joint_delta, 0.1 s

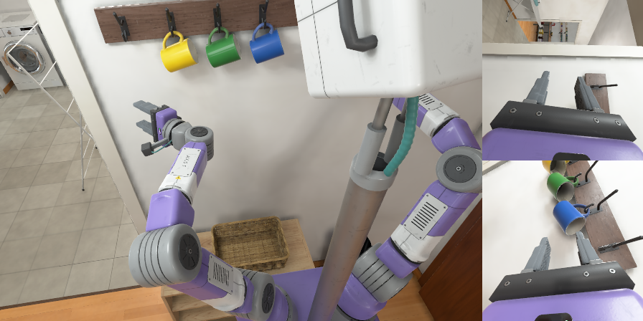R joints 61 10 75 86 51 35 20, 536 -117 997, 69 72 -2, 12 -9 99, 50. L joints -28 -15 -16 116 -118 60 -2, 444 398 946, 72 69 0, 11 -12 99, 50. Torso joints 401. Camera -296 210 1417, 73 -8 -68, -15 -99 -4

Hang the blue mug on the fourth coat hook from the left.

done
